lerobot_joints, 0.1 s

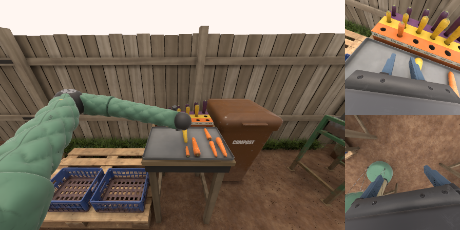R joints 34 126 -26 124 122 -85 14, 426 -606 294, 0 0 -100, 0 -100 0, 110. L joints 99 39 -104 121 -143 94 -74, 782 135 99, 76 31 -57, 36 -93 -1, 37. Torso joints 511. Base. Head 12 27. Camera 147 16 500, 87 19 -46, 21 -98 0
{"right_j1.pos": 34.4, "right_j2.pos": 125.9, "right_j3.pos": -25.9, "right_j4.pos": 123.6, "right_j5.pos": 121.6, "right_j6.pos": -84.8, "right_j7.pos": 13.6, "right_grip.pos": 100, "left_j1.pos": 98.6, "left_j2.pos": 38.8, "left_j3.pos": -104.5, "left_j4.pos": 121.5, "left_j5.pos": -142.5, "left_j6.pos": 94.4, "left_j7.pos": -73.6, "left_grip.pos": 34, "t1.pos": 511.3, "forward.pos": 0.0, "left.pos": 0.0, "turn_left.pos": 0.0, "pan.pos": 12.2, "tilt.pos": 27.1}

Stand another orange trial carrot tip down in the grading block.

{"right_j1.pos": 34.4, "right_j2.pos": 125.8, "right_j3.pos": -26.2, "right_j4.pos": 123.8, "right_j5.pos": 121.4, "right_j6.pos": -84.4, "right_j7.pos": 13.7, "right_grip.pos": 100, "left_j1.pos": 97.9, "left_j2.pos": 38.1, "left_j3.pos": -102.6, "left_j4.pos": 125.6, "left_j5.pos": -136.4, "left_j6.pos": 94.5, "left_j7.pos": -73.2, "left_grip.pos": 31, "t1.pos": 515.1, "forward.pos": 0.0, "left.pos": 0.0, "turn_left.pos": 0.0, "pan.pos": 12.1, "tilt.pos": 27.1}
